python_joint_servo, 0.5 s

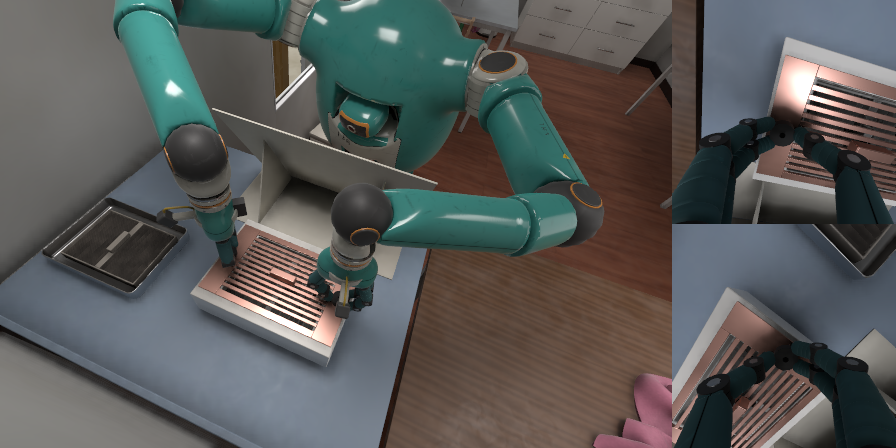R joints 131 46 -107 83 -66 71 11, 564 -87 96, -1 -1 -100, -71 -70 1, 17, tips 0 -18 145, 12 16 146, -12 16 146. L joints 101 54 -62 92 -92 96 -14, 546 136 94, 0 -1 -100, 28 -96 1, 18, tips 0 18 145, 12 -18 146, -12 -16 146. Torso joints 392. Base. Camera 779 188 606, -58 -20 -79, -44 89 10
right.servo_j([2.284, 0.812, -1.862, 1.447, -1.152, 1.243, 0.195])
right.gripper.move(0.017)
right.move_thumb(0.000, -0.018, 0.145)
right.move_index(0.012, 0.016, 0.146)
right.move_middle(-0.012, 0.016, 0.146)
left.servo_j([1.760, 0.939, -1.084, 1.607, -1.611, 1.673, -0.242])
left.gripper.move(0.018)
left.move_thumb(0.000, 0.018, 0.145)
left.move_index(0.012, -0.018, 0.146)
left.move_middle(-0.012, -0.016, 0.146)
torso.move(0.392)
base.move(0.000, 0.000, 0.000)

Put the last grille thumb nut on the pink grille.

right.servo_j([2.378, 0.782, -2.028, 1.451, -1.030, 1.144, 1.274])
right.gripper.move(0.002)
right.move_thumb(0.000, -0.004, 0.139)
right.move_index(0.012, 0.009, 0.143)
right.move_middle(-0.012, 0.005, 0.142)
left.servo_j([1.763, 0.942, -1.095, 1.613, -1.608, 1.666, -1.367])
left.gripper.move(0.003)
left.move_thumb(0.000, 0.004, 0.140)
left.move_index(0.012, -0.006, 0.142)
left.move_middle(-0.012, -0.008, 0.143)
